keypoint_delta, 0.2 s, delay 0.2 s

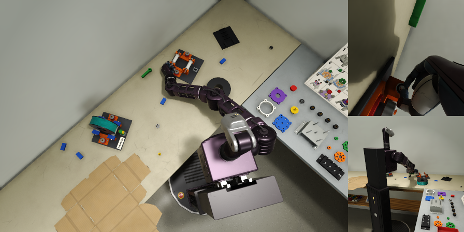R -25 1264 703, 46 39 80, -85 -5 52, 0, tips 14 31 91, 15 48 92, 5 37 62, -8 34 56, -18 33 50. Base. Camera 1305, -1 96 29, 100 1 0

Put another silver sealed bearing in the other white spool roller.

R498501504509498493502498499t500499499i500501500m500500500r500500500l500500500 B500500500
